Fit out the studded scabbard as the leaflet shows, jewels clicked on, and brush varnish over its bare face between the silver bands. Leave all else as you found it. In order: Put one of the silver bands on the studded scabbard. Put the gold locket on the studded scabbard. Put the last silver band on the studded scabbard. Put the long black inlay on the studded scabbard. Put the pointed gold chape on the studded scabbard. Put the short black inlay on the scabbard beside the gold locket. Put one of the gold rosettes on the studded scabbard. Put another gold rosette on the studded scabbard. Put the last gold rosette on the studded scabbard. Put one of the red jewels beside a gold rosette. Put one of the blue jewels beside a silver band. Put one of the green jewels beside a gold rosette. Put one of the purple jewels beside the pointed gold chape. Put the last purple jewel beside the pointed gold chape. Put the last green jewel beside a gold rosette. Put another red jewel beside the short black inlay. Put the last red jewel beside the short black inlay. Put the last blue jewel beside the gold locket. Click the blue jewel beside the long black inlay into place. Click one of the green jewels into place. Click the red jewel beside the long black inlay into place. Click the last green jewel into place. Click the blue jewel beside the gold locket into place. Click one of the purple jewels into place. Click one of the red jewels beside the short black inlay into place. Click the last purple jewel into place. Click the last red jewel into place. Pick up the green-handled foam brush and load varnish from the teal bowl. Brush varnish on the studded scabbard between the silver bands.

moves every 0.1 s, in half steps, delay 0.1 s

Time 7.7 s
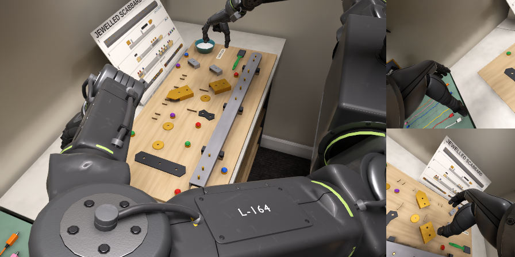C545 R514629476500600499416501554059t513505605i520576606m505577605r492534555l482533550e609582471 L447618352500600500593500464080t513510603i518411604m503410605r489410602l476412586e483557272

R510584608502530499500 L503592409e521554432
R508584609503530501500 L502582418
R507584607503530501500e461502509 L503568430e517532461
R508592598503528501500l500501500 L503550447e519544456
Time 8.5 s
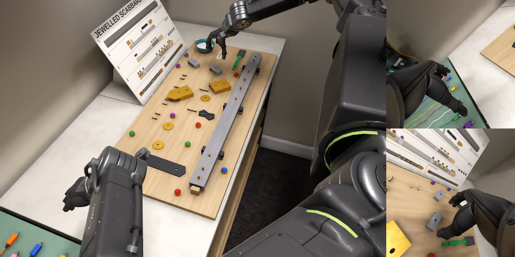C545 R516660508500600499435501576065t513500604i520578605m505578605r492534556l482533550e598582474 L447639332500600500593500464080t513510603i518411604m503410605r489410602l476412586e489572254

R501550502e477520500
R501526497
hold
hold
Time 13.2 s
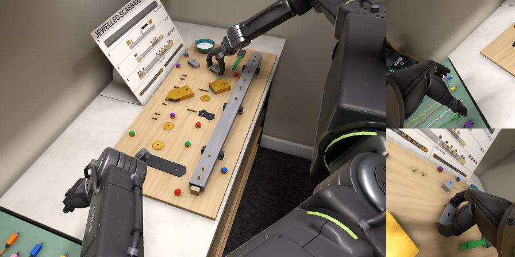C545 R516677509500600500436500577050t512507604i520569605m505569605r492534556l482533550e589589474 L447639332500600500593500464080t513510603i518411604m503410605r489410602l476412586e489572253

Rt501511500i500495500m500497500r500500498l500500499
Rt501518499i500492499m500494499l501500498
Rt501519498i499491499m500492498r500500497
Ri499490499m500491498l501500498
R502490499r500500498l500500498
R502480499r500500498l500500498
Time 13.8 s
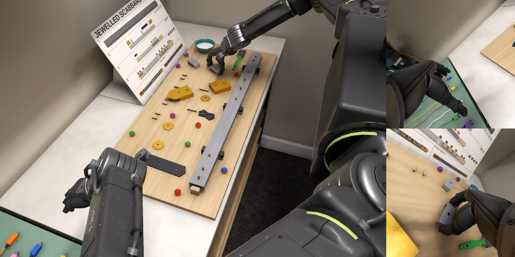C545 R516677509500600500436500577047t513509605i520569605m506569605r492534553l483533548e589589474 L447639332500600500593500464080t513510603i518411604m503410605r489410602l476412586e489572253

R504458494r500500498l500500498
R506436487501498502500
R512426465501490502500r500500498l500501498
R524434435500480500500
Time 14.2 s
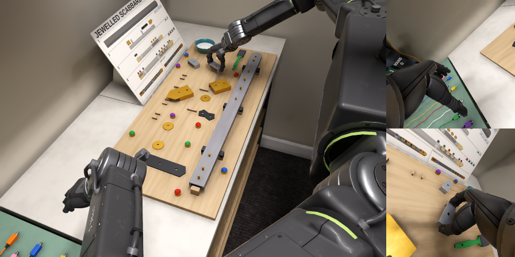C545 R516672508500600500436500577047t513509605i520568605m506569605r492534551l482533545e593587474 L447639332500600500593500464080t513510603i518411604m503410605r489410602l476412586e489572253

R534456405500472500500
R538476389498466501500r500501498l500501499
R542490381498464501500
R542498376498462501500
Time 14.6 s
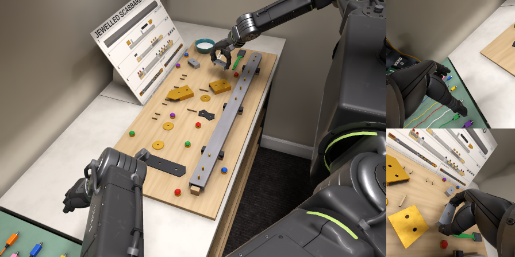C545 R520663495499600501427499568047t513509605i520568605m506569605r492534549l482534544e605585472 L447639332500600500593500464080t513510603i518411604m503410605r489410602l476412586e489572253

R542500376498462501500
R543502378498462501500
R540502388498466501500r500501499
R535502401497470499500
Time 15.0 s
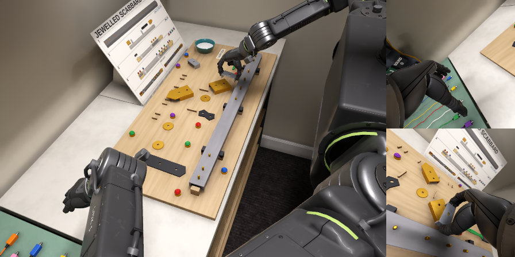C545 R527663476499600501414499551047t513509605i520568605m506569605r492535548l482535543e615585469 L447639332500600500593500464080t513510603i518411604m503410605r489410602l476412586e489572253

R526506423497476499500
R517514450
R510518475
hold
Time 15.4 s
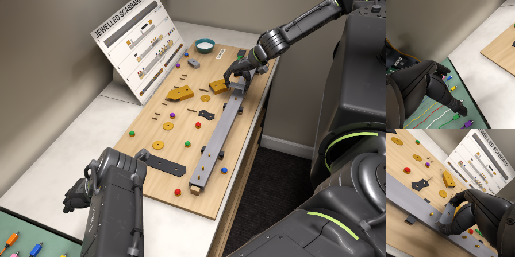C545 R532664462499600500408499538047t513509605i520568605m506569605r492535547l482535543e619585468 L447639332500600500593500464080t513510603i518411604m503410605r489410602l476412586e489572253

R503506497500498500500
hold
hold
hold
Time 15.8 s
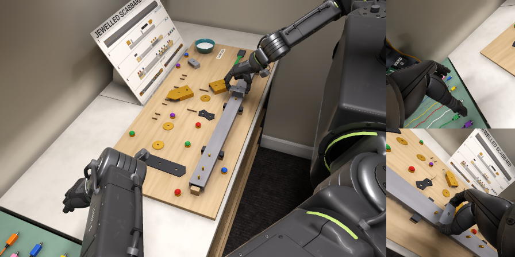C545 R532666461499600500407499537047t513509605i520568605m506569605r492535547l482535543e618585468 L447639332500600500593500464080t513510603i518411604m503410605r489410602l476412586e489572253

R500500496
R498502494
R496504491
R498504488
R498504488
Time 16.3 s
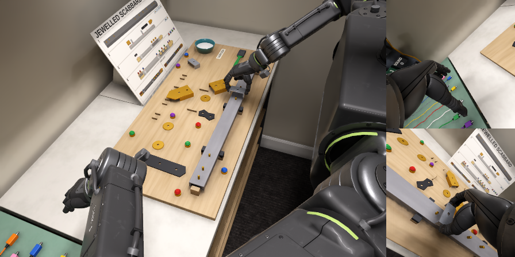C545 R532666460499600500407499537047t513509605i520568605m506569605r492535547l482535543e618585468 L447639332500600500593500464080t513510603i518411604m503410605r489410602l476412586e489572253

R498504488
R498504488
R498506488499502498500
R498506488
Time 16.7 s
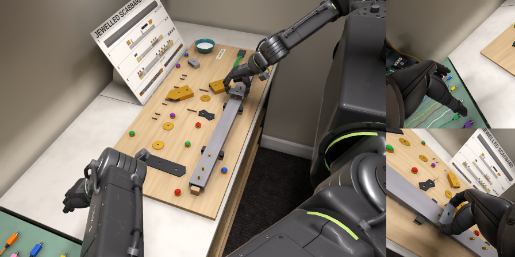C545 R531667459499600500407499537047t513509605i520568605m506569605r492535547l482535543e616585469 L447639332500600500593500464080t513510603i518411604m503410605r489410602l476412586e489572253

R498506488
R498504490
R500506494
R500506496
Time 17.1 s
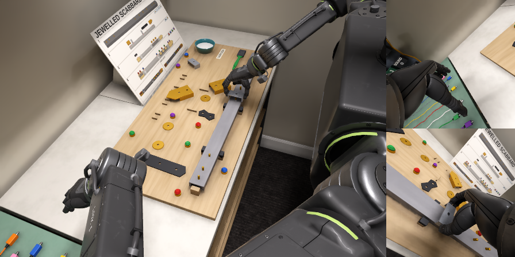C545 R531668457500600499407500537047t513509605i520568605m506569605r492535547l482535543e614586470 L447639332500600500593500464080t513510603i518411604m503410605r489410602l476412586e489572253

R501508497
R502506499
R502506499
R502506499
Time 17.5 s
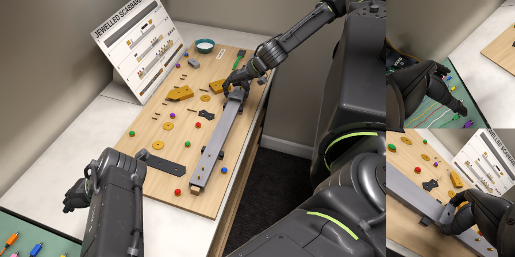C545 R531670457500600499407500538047t513509605i520568605m506569605r492535547l482535543e613586470 L447639332500600500593500464080t513510603i518411604m503410605r489410602l476412586e489572253

R501506497
R499508498
R500508500
R502510499
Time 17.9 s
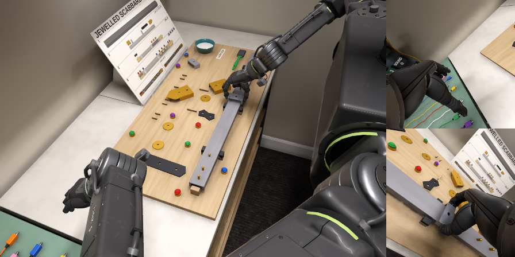C545 R530671457500600499407500537047t513509605i520568605m506569605r492535547l482535543e612586470 L447639332500600500593500464080t513510603i518411604m503410605r489410602l476412586e489572253

R502512499
hold
hold
R501502497
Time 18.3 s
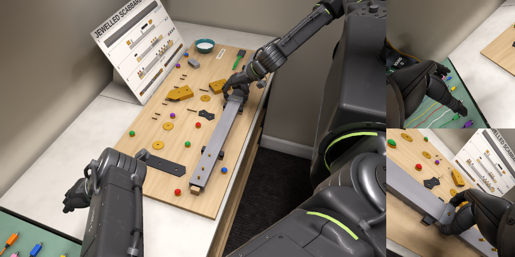C545 R530673457500600499407500537047t513509605i520568605m506569605r492535547l482535543e611586471 L447639332500600500593500464080t513510603i518411604m503410605r489410602l476412586e489572253

hold
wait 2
R502500499t500513499i500493500m499494499
Rt500505500i500498500m500498500
Rt500499500i500501500m500501500
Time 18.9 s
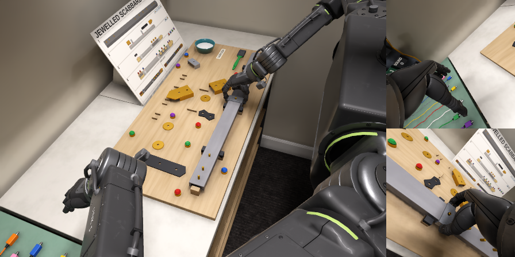C545 R530673457500600499407500537049t513508605i520570605m506570605r492535547l482535543e610587471 L447639332500600500593500464080t513510603i518411604m503410605r489410602l476412586e489572253

Rt500499500i500501500m500501500
Rt500498500i500502500m500502500
R502498499t500498500i500502500m500502500
R502486499t500495500i500506500m500506500r500500501l500499501
R501468502502502499500t500497500i500503500m500503500r500498503l500499503
R492444514502512499500t500495500i500505500m500505500r500499505
R484426532502528499500t500497500r500499503
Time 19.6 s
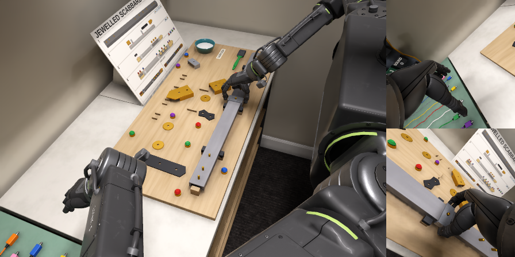C545 R530670457500600500408500538059t512503605i520575606m506575605r492534549l482534545e613586470 L447639332500600500593500464080t513510603i518411604m503410605r489410602l476412586e489572253

R472438556500550500500r500500502l501498503
R464460578500568500500r500500502l501499503
R456482592500580500500l500499503
R453494595503582501500r500500502
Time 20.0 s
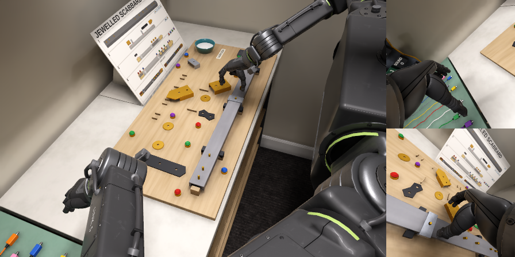C545 R527662465500600500419501558065t512500605i520578606m506578605r492534552l482533548e612585471 L447639332500600500593500464080t513510603i518411604m503410605r489410602l476412586e489572253

R458508585503574501500r500500502l500500501
R468524568503560501500e415504514
R480532542503540501500
R492532523r500500501
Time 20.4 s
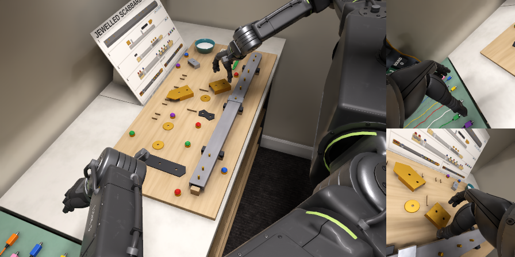C545 R519663480500600499453501588065t512500605i520578606m506578605r492534555l482533550e596586474 L447639332500600500593500464080t513510603i518411604m503410605r489410602l476412586e489572253

R499522509
R503512501502502499500
hold
hold
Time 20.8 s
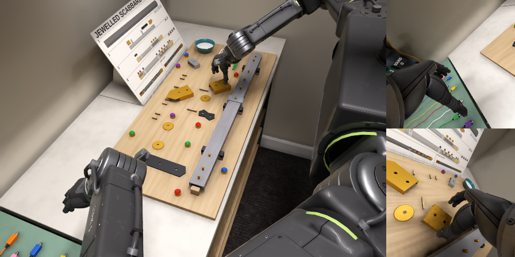C545 R518667482500600500458500591065t512500605i520578606m506578605r492534556l482533550e594586474 L447639332500600500593500464080t513510603i518411604m503410605r489410602l476412586e489572253

hold
R499510498
R499522498
R499538498
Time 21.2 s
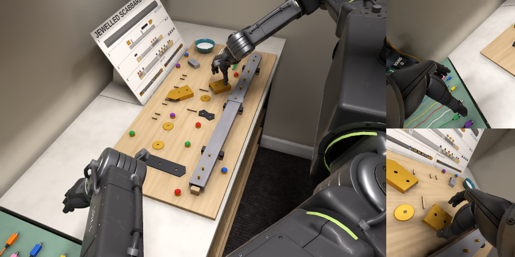C545 R518668482500600500458500591065t512500605i520578606m506578605r492534556l482533550e593587474 L447639332500600500593500464080t513510603i518411604m503410605r489410602l476412586e489572253

R499546498
R501542497
R502532499t500502500i500498500m500497500
R502518499t500504500i500496500m500495500
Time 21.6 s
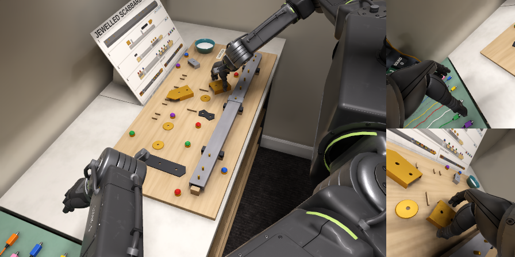C545 R518675482500600500458500591065t512500605i520578606m506578605r492534556l482533550e590589474 L447639332500600500593500464080t513510603i518411604m503410605r489410602l476412586e489572253

R502510499
Rt500504500i500496500m500495500
Rt500504500i500496500m500495500
Rt500504500i500496500m500495500
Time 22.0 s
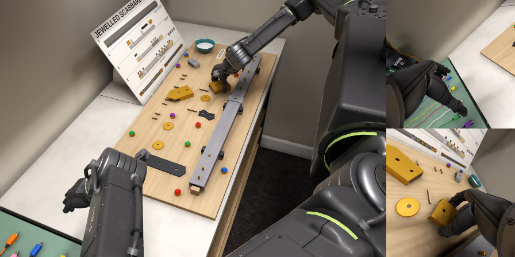C545 R518677482500600500458500591054t513505605i520572606m506571605r492534556l482533550e589590474 L447639332500600500593500464080t513510603i518411604m503410605r489410602l476412586e489572253

Rt500504500i500496500m500495500
Rt500499500i500495500m500499500
Ri500495500
Rt500503500i500499500m500498499
Rt501512500i499498500m500495499r500500498l500500499
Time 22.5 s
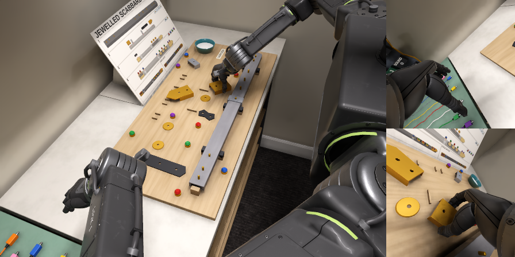C545 R518677482500600500458500591051t512505605i520567606m506568606r492534556l482533550e589590474 L447639332500600500593500464080t513510603i518411604m503410605r489410602l476412586e489572253

Rt501518498i499495499m499492498l501500498
Rt501518498i499493499m499492498r500500497
R502492499t501517498i499491499m500490498l501500498
R502478499r500500498l500500498
